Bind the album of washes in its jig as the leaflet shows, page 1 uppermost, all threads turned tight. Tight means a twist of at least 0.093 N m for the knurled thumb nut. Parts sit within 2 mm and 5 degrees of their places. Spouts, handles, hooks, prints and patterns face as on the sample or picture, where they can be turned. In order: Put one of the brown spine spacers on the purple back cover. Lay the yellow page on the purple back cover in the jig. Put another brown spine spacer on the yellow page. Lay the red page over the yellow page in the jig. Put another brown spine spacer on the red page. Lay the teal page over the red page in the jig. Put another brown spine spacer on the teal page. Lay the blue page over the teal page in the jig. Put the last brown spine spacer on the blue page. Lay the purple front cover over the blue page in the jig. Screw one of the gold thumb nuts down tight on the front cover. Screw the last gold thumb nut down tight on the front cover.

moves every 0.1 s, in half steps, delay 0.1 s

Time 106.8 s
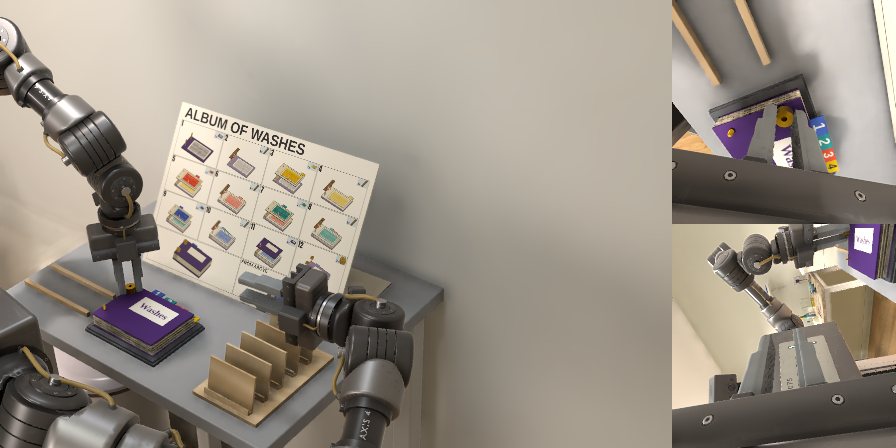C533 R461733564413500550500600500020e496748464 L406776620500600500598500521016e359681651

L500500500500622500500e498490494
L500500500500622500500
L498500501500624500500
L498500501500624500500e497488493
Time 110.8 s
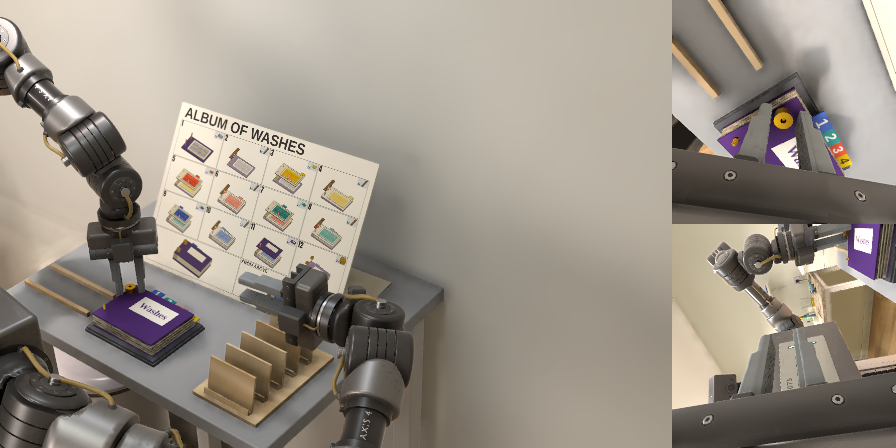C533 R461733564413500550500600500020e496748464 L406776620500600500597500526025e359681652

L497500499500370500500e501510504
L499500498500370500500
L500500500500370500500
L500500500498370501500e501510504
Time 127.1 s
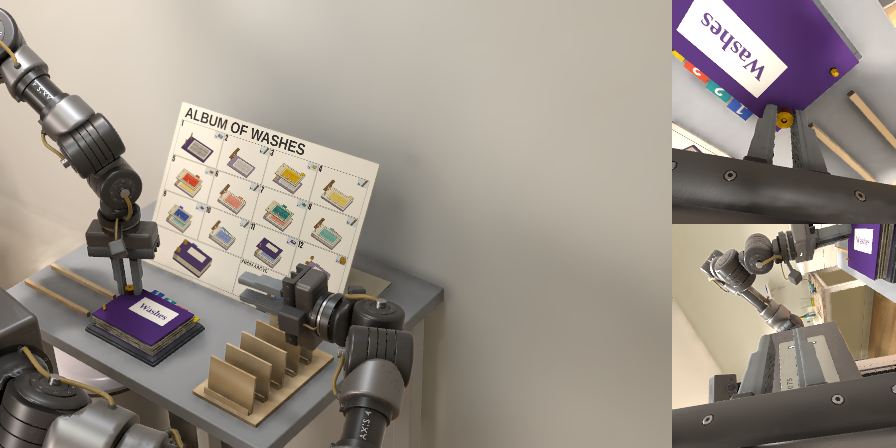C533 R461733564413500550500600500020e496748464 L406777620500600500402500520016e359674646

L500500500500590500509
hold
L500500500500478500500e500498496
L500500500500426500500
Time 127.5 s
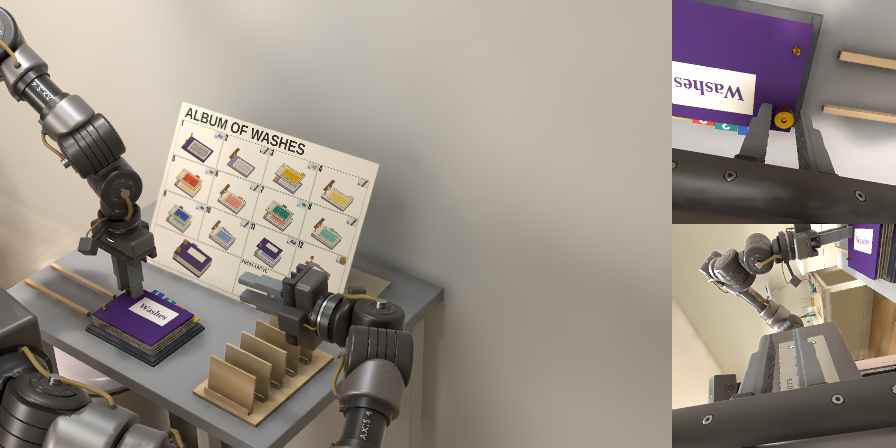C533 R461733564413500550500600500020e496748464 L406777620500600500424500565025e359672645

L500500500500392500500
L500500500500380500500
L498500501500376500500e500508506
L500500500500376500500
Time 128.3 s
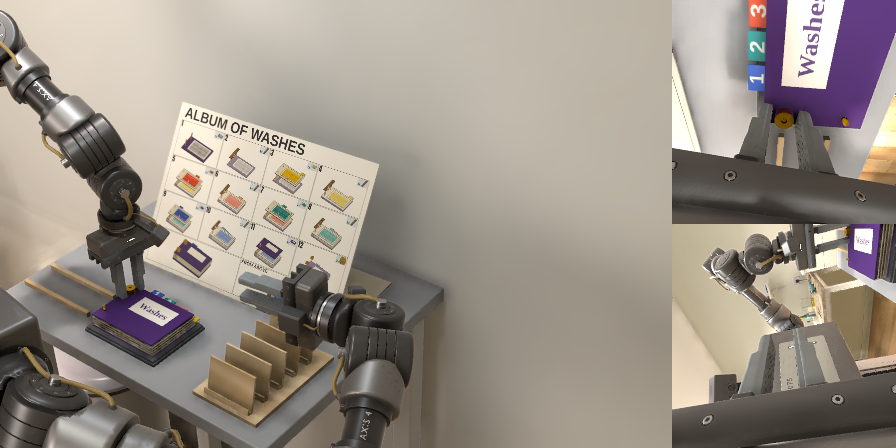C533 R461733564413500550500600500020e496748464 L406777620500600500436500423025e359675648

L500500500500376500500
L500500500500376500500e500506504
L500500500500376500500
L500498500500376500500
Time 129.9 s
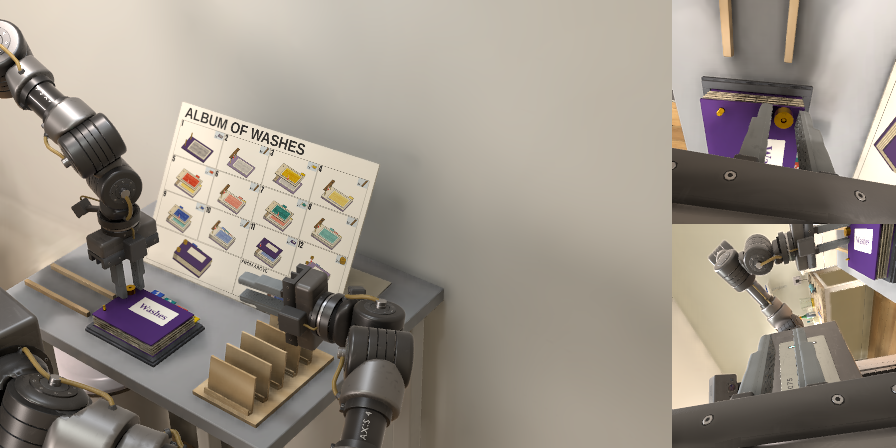C533 R461733564413500550500600500020e496748464 L406777620500600500569500572025e359682652

hold
hold
hold
hold
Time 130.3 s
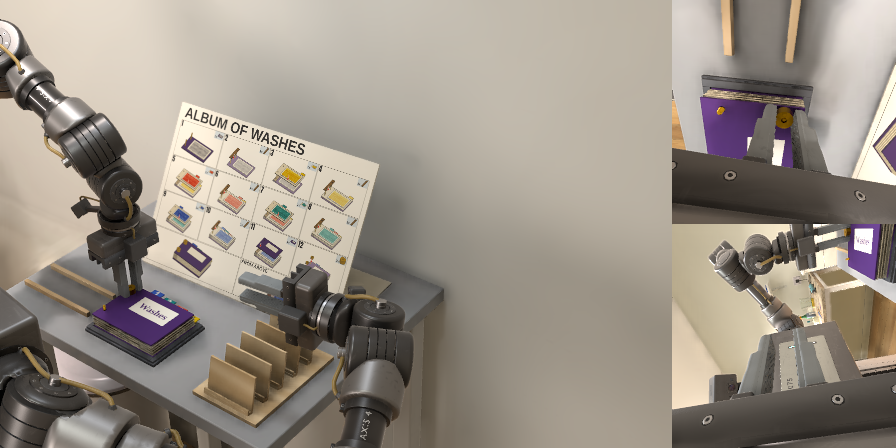C533 R461733564413500550500600500020e496748464 L406777620500600500569500572016e359683652

hold
L500500500500544500500
L500500500500588500500
L500500500500612500500e498488494
L500500500500614500500
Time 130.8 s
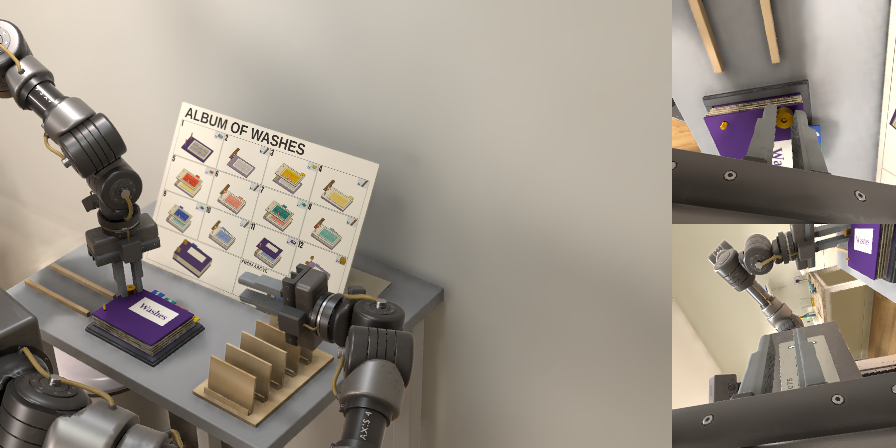C533 R461733564413500550500600500020e496748464 L406777620500600500591500542016e359682652

L500500500500614500500
L500500500500616500500e500490494
L500500500500616500500
L500500500500616500500
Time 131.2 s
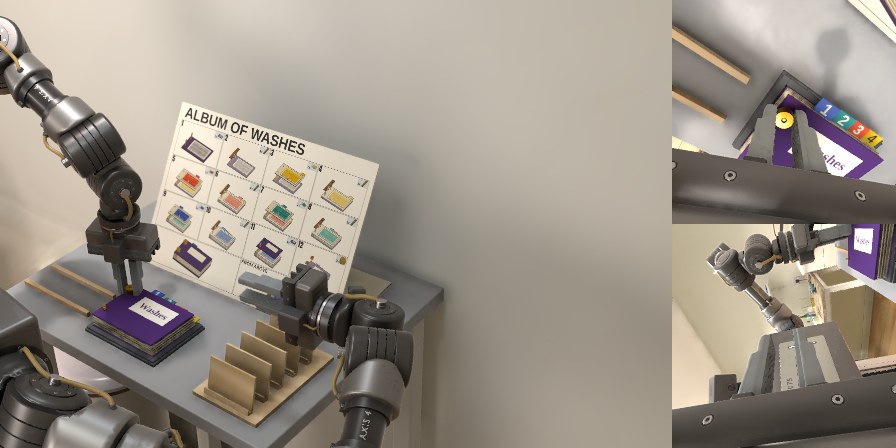C533 R461733564413500550500600500020e496748464 L406777620500600500594500465016e359680651

L500500500500616500500e502492493
L500500500500616500500
L500500500500616500500
L500500500500616500500e501488491
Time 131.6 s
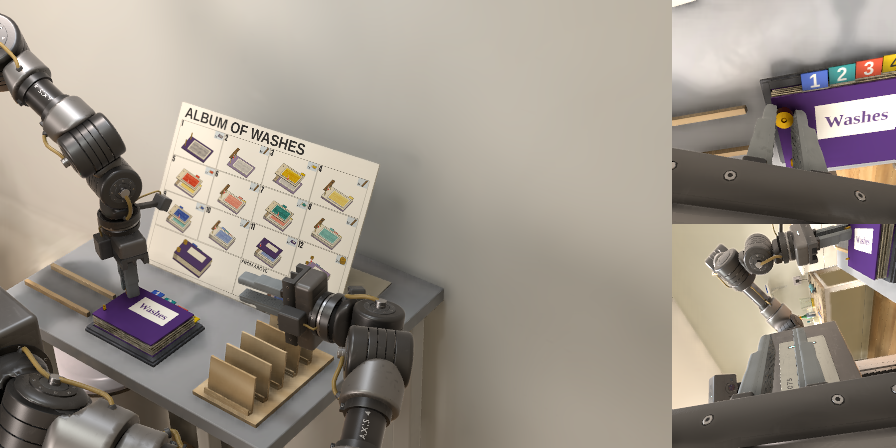C533 R461733564413500550500600500020e496748464 L406777620500600500541500409016e359679650

L500500500500616500500
L500500500500614500500
L500500500500602500500
L500500500500586500500
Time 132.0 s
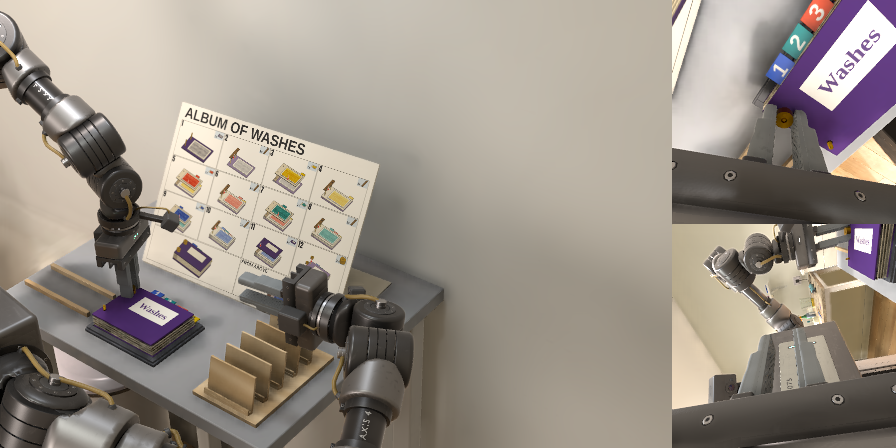C533 R461733564413500550500600500020e496748464 L406777620500600500465500406016e359677649

L500500500500578500500e503490490
L500500500500576500500
L499500498502576499500
L499500498502576499500
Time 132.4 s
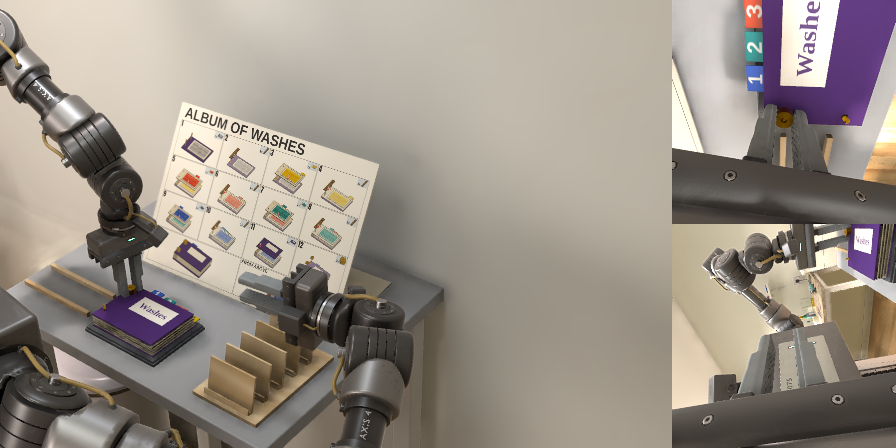C533 R461733564413500550500600500020e496748464 L406777620500600500422500438016e359675647

L499500498500578500500
L500500500500574500500e501492491
L500500500500558500500
L500500500500498500500
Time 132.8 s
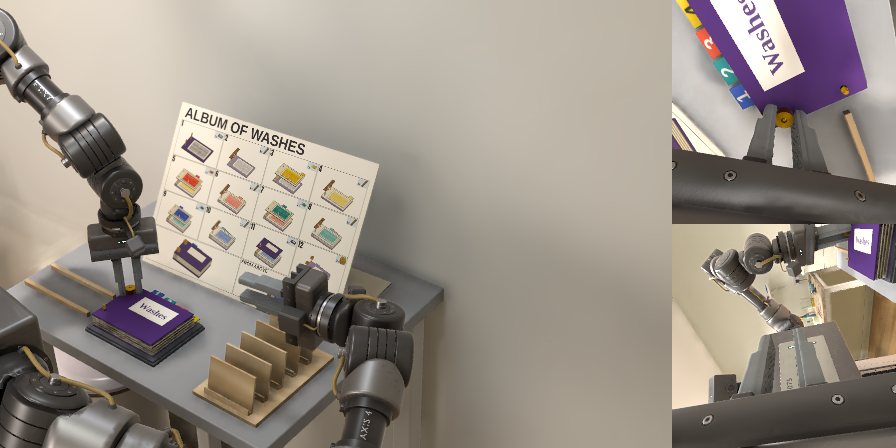C533 R461733564413500550500600500020e496748464 L406777620500600500401500484016e359674647

hold
hold
hold
hold
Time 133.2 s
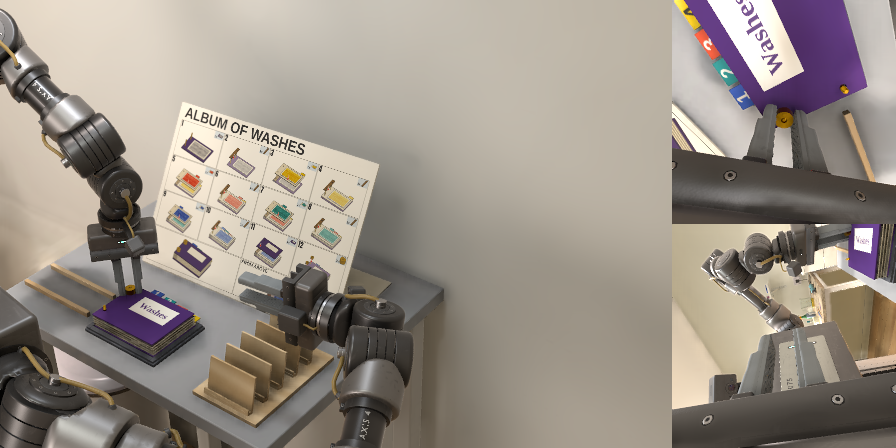C533 R461733564413500550500600500020e496748464 L406777620500600500402500478016e359674646

L500500500500498500512
hold
hold
hold
hold
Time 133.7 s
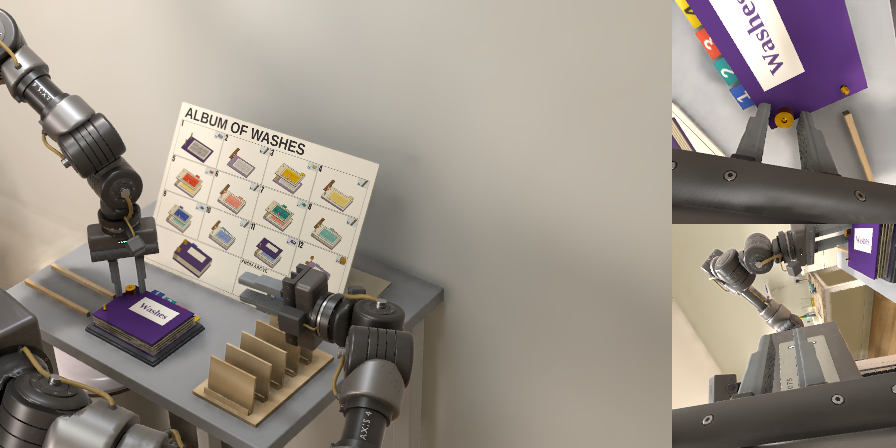C533 R461733564413500550500600500020e496748464 L406777620500600500403500477028e359674647

L500496500
L500490500
L497482508499498498500
L491478521497494499500
L479480547495486498500
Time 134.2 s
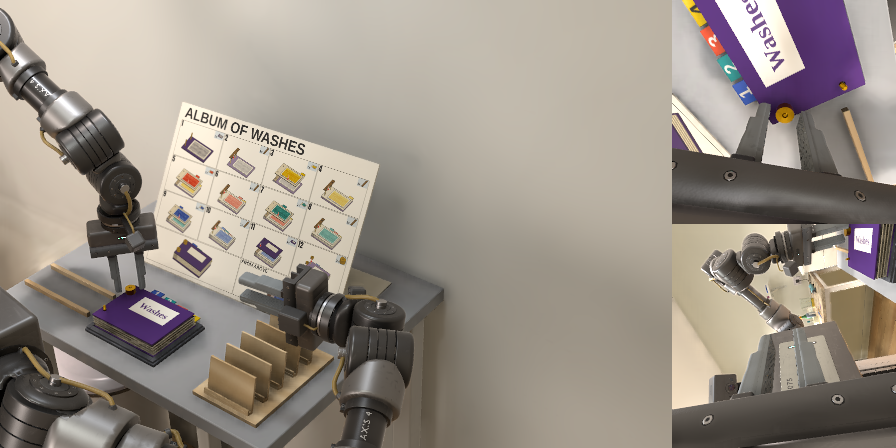C533 R461733564413500550500600500020e496748464 L406774621500600499403500476028e358673646

L470484572492480497500
L460492597490472495500
L455496612487468494500e400538562
L451502622487466494500e396552564
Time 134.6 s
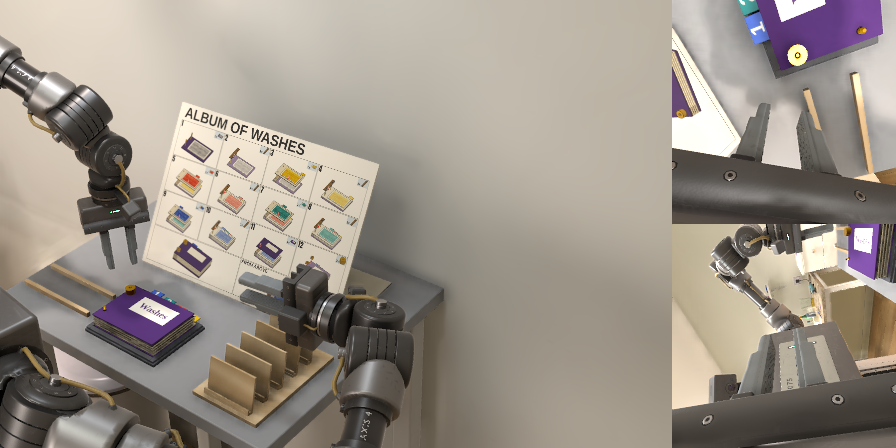C533 R461733564413500550500600500020e496748464 L400772636503600494408501462028e345675654

L450502625489466494500e398564559
L450504625489464494500
L453502623490464491500
L457502622490464491500e430550525
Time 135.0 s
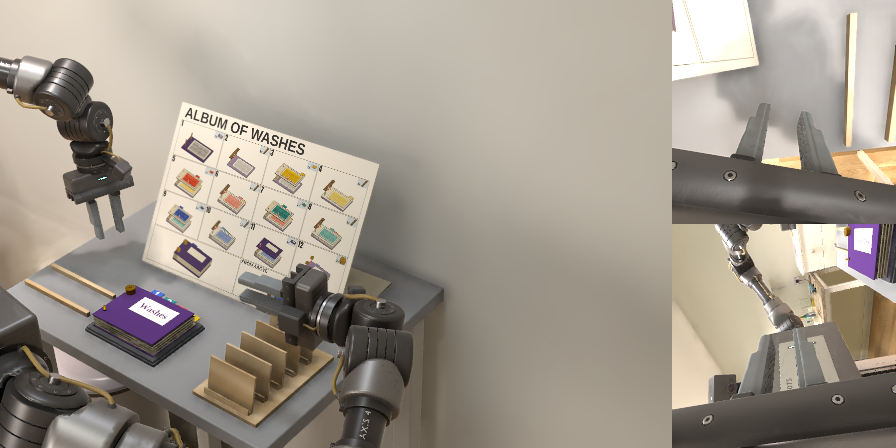C533 R461733564413500550500600500020e496748464 L390772661511599486420500441028e324686666

L461500620490466491500
L484502609490466491500
L516502592492466490500
L559500569494464490500
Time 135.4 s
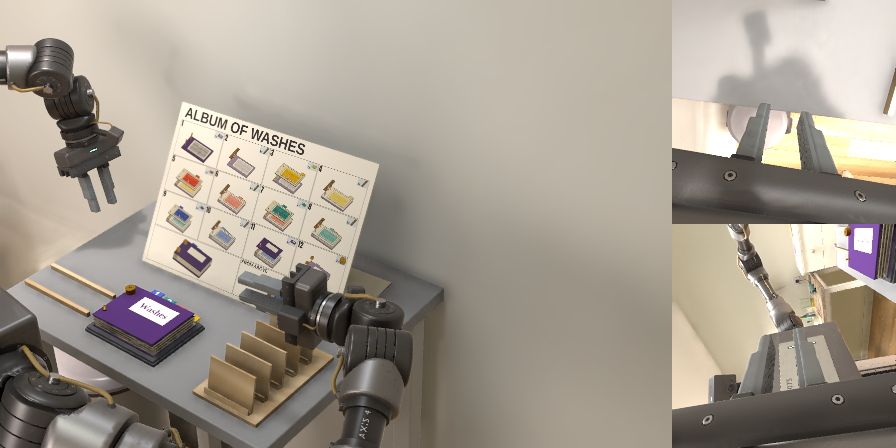C533 R461733564413500550500600500020e496748464 L384772684521596482436500423028e313694670

L598498552493464488500
L625498540495464487500
L637500533495466487500
L633500528495468487500
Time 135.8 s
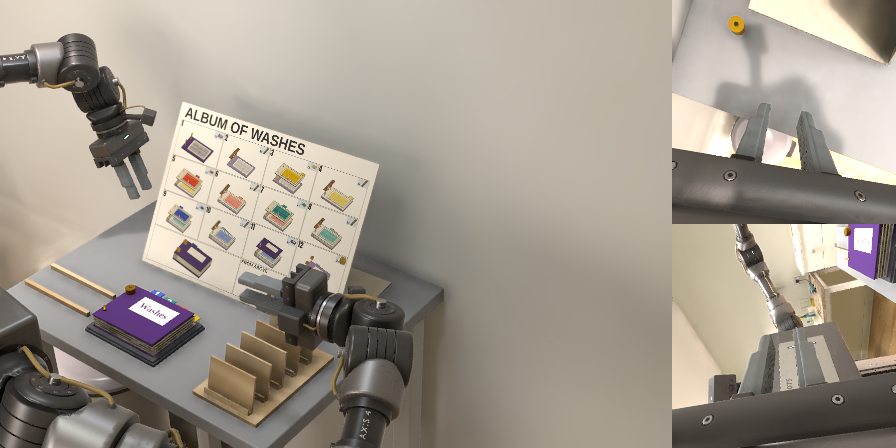C533 R461733564413500550500600500020e496748464 L403772695532593484457500410028e325698671

L621500524498470488500
L595498519498476490500
L566498511500484494500
L536498505500492496500
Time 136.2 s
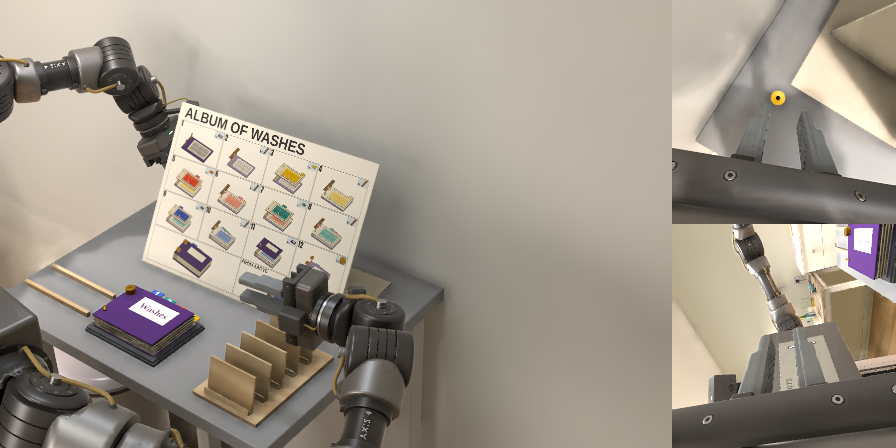C533 R461733564413500550500600500020e496748464 L424772699541590488474499403028e343703668

L515498501
hold
hold
hold
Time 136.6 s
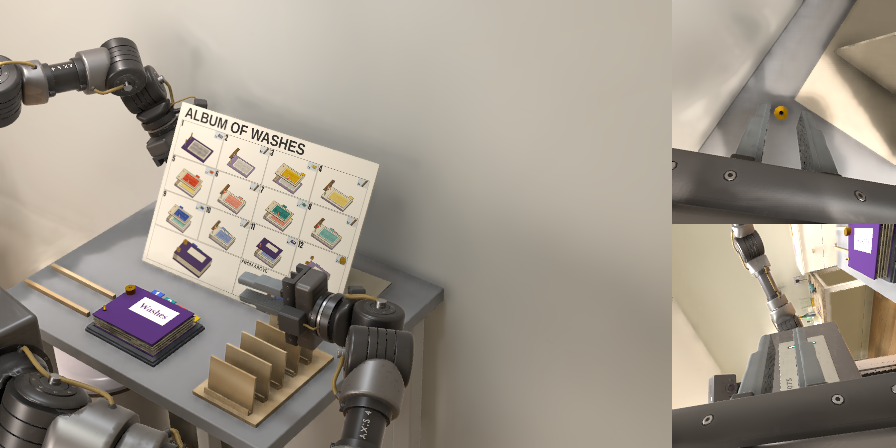C533 R461733564413500550500600500020e496748464 L427772700542590490476500403028e347704667

L502508499
L500518500
L499534498
L499542498
L499546498
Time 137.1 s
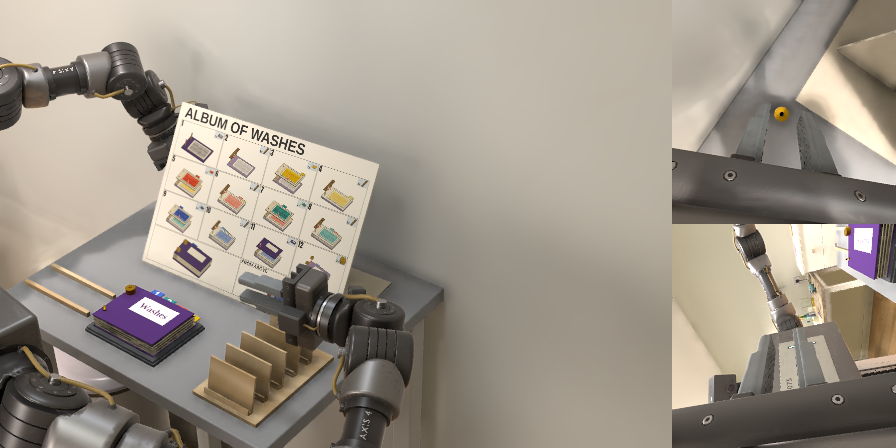C533 R461733564413500550500600500020e496748464 L427775700543590490476500403028e347706668

L500542500
L500530500
L500518500
L502506499
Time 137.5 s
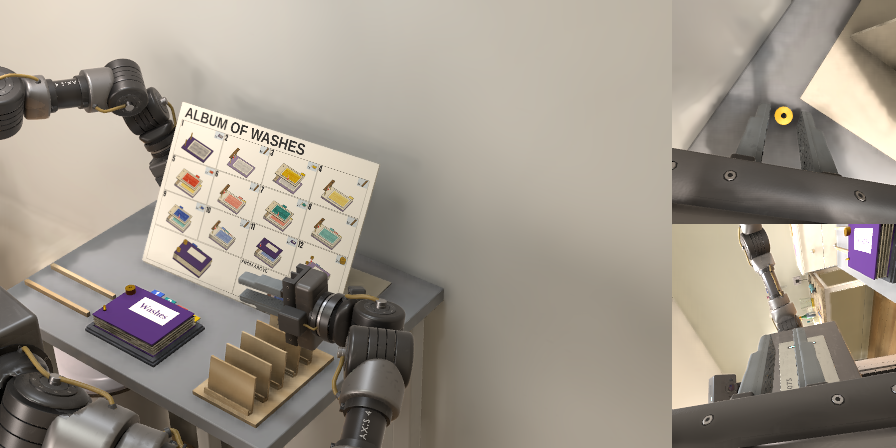C533 R461733564413500550500600500020e496748464 L427784700542590490476500403028e347711669

hold
hold
L500500500500500500485
hold
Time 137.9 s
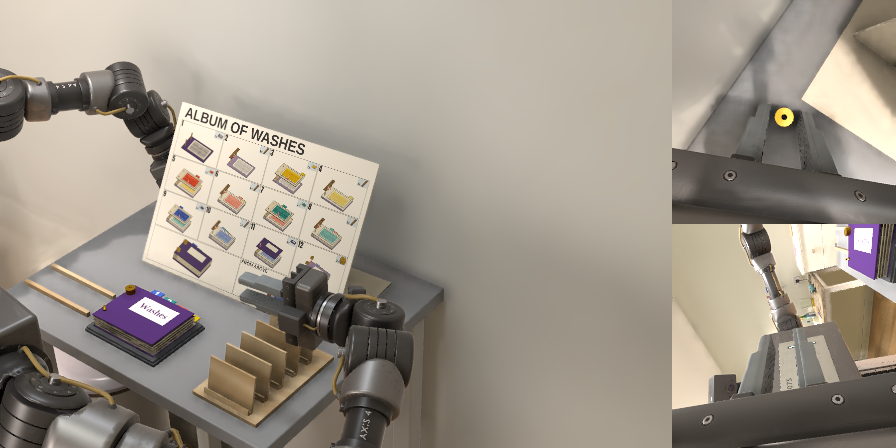C533 R461733564413500550500600500020e496748464 L427785700542590490476500403028e347711669

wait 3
L500500500500500500496
hold
hold
L500490500
L499476498
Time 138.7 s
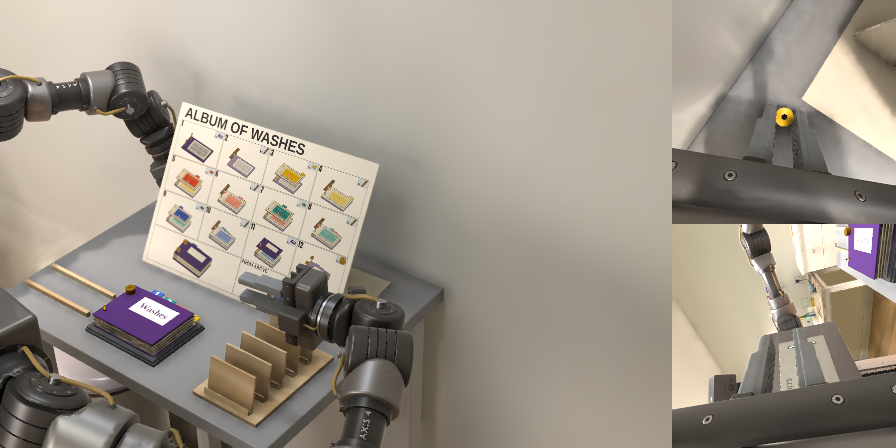C533 R461733564413500550500600500020e496748464 L427785700542590490476500403017e347711669

L499454496500496500500
L493442492500490500500
L476442483500474500500
L459452473500456500500
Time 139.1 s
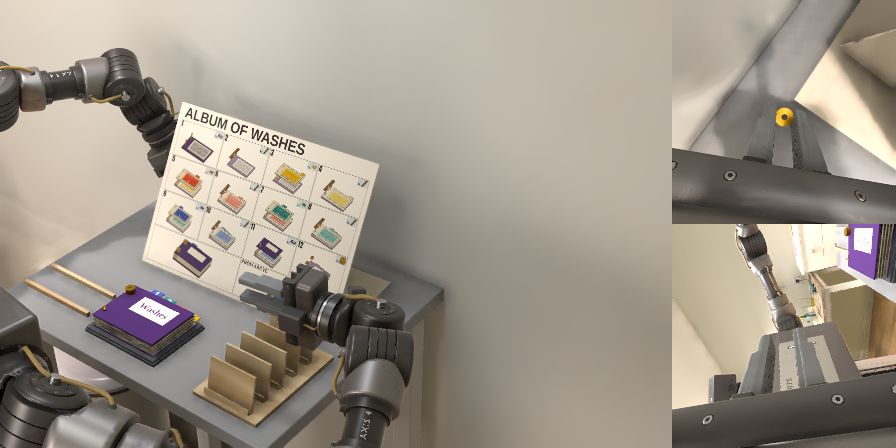C533 R461733564413500550500600500020e496748464 L427776698543590492481500402017e345707669

L437470460500434500500
L423484451498418501500e398492514
L417496442497408499500e423490506
L423498435498406501500
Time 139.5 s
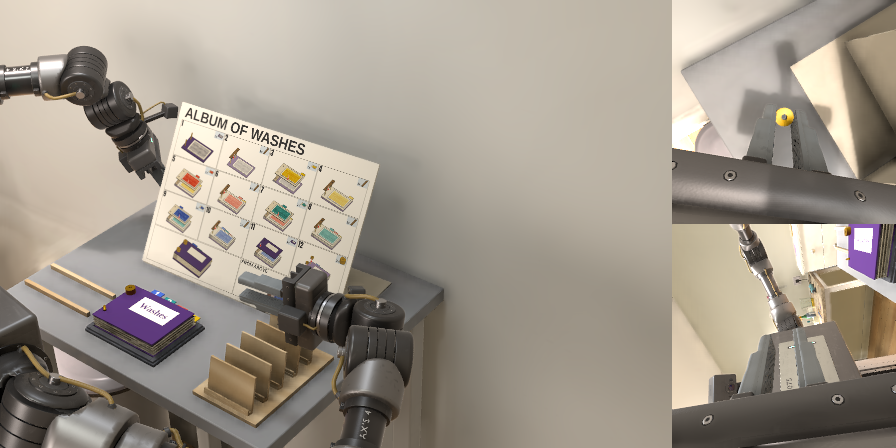C533 R461733564413500550500600500020e496748464 L414770691542590513528500404017e326704672

L439502427498408501500
L459500417501410502500e562444476
L478502410499412503500e604410453
L487500406499412503500e633390427
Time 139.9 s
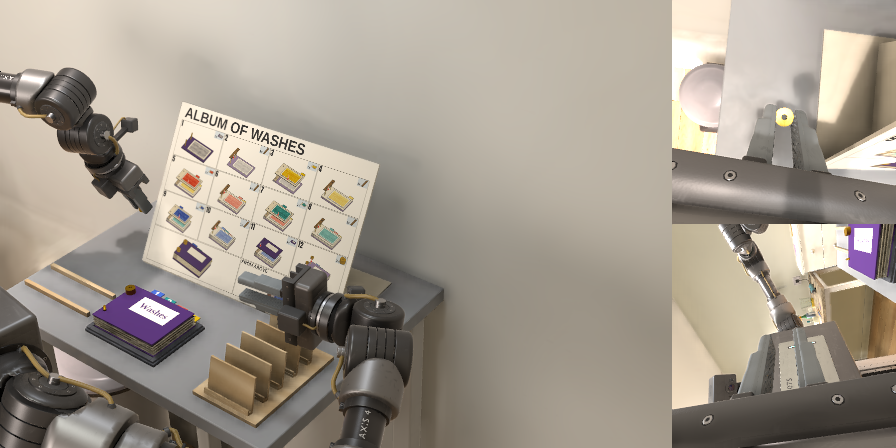C533 R461733564413500550500600500020e496748464 L403770676528589535579499439017e325699671

L493500400499408503500e647390402
L492502390499402503500e655394375
L492500385499400503500e643410359
L491500383499398503500e624442371
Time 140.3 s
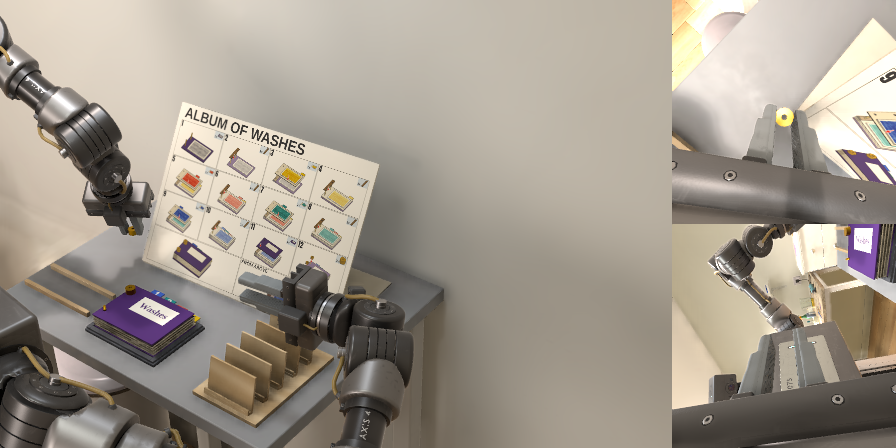C533 R461733564413500550500600500020e496748464 L401770656502590544600499497017e352678653

L492500379499396503500e600470386
L495502377498396501500e581490411
L496502375498398501500e563508437
L498502374496400501500e548514458
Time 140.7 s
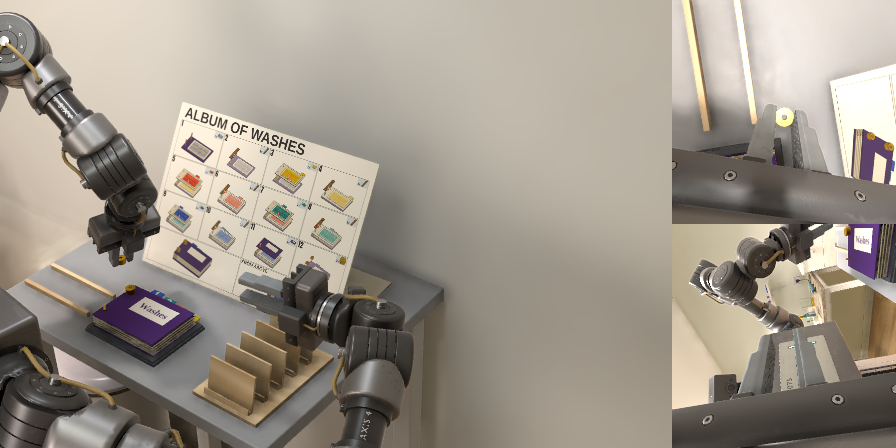C533 R461733564413500550500600500020e496748464 L400770632474590535578498562017e373669630

L498504385496410501500e534514472
L501506403496424501500e524518489
L500508429498446501500e516522502
L500510457498468501500e510520509
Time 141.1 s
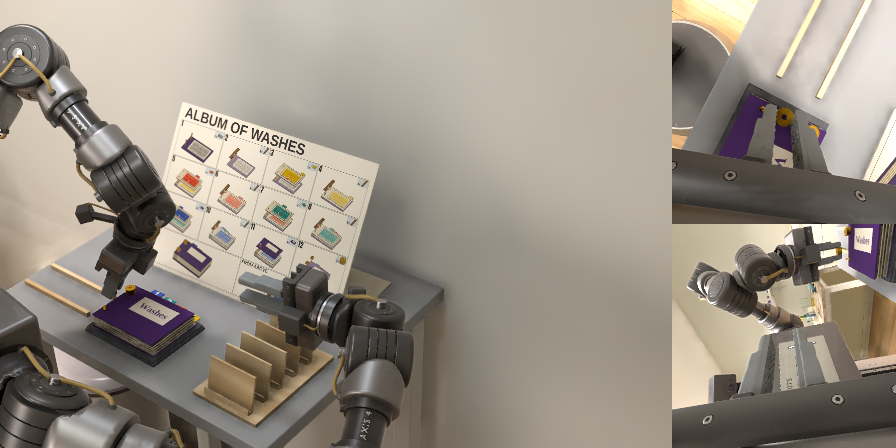C533 R461733564413500550500600500020e496748464 L400771611459590515532499595017e380672624

L501508480498484501500e507512506
hold
hold
hold
